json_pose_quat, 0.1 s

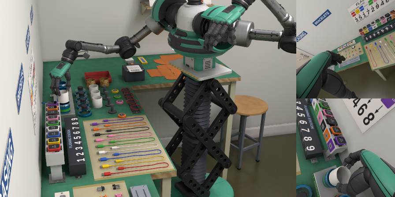R 614 -187 937, 0 -1 -100, 91 43 -1, 44, tips 15 16 125, 24 74 125, 6 75 126, -10 42 56, -22 41 51. L 236 476 1279, 0 0 -100, -100 0 0, 96, tips 15 12 123, 21 -106 124, 4 -106 125, -13 -107 122, -28 -104 102. Base. Camera 1070 1506 1634, -44 -81 -39, -88 47 0
{"right": {"position": [0.614, -0.187, 0.937], "rotation": [0.000, -0.536, -0.844, 0.004], "gripper": 0.044, "thumb": [0.015, 0.016, 0.125], "index": [0.024, 0.074, 0.125], "middle": [0.006, 0.075, 0.126], "ring": [-0.010, 0.042, 0.056], "little": [-0.022, 0.041, 0.051]}, "left": {"position": [0.236, 0.476, 1.279], "rotation": [0.001, 0.708, -0.707, 0.000], "gripper": 0.096, "thumb": [0.015, 0.012, 0.123], "index": [0.021, -0.106, 0.124], "middle": [0.004, -0.106, 0.125], "ring": [-0.013, -0.107, 0.122], "little": [-0.028, -0.104, 0.102]}, "base": [0.000, 0.000, 0.000]}

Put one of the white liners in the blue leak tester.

{"right": {"position": [0.614, -0.187, 0.935], "rotation": [-0.001, -0.537, -0.844, 0.004], "gripper": 0.029, "thumb": [0.015, 0.025, 0.124], "index": [0.023, 0.070, 0.125], "middle": [0.006, 0.070, 0.124]}}
